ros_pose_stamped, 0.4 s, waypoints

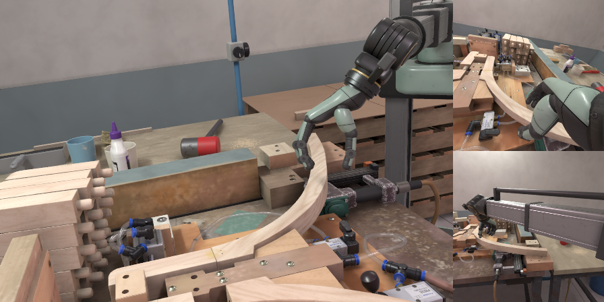R 889 -70 124, 32 11 -94, 25 -97 -2, 50, tips 15 14 124, 21 79 125, 4 79 125, -12 79 121. Camera 1608 200 416, -79 -53 -32, -52 85 -10
pose: {position: {x: 0.8894, y: -0.0705, z: 0.1235}, orientation: {x: -0.978, y: -0.124, z: -0.167, w: 0.033}}
gripper: {position: 0.0501}
thumb: {thumb_x: 0.0147, thumb_y: 0.0141, thumb_z: 0.1244}
index: {index_x: 0.0211, index_y: 0.0790, index_z: 0.1252}
middle: {middle_x: 0.0042, middle_y: 0.0793, middle_z: 0.1249}
ring: {ring_x: -0.0122, ring_y: 0.0794, ring_z: 0.1212}

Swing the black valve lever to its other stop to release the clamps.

pose: {position: {x: 0.9388, y: -0.0155, z: 0.0948}, orientation: {x: -0.977, y: -0.120, z: -0.170, w: 0.038}}
gripper: {position: 0.0499}
thumb: {thumb_x: 0.0146, thumb_y: 0.0137, thumb_z: 0.1243}
index: {index_x: 0.0204, index_y: 0.0795, index_z: 0.1250}
middle: {middle_x: 0.0042, middle_y: 0.0798, middle_z: 0.1247}
ring: {ring_x: -0.0122, ring_y: 0.0796, ring_z: 0.1212}
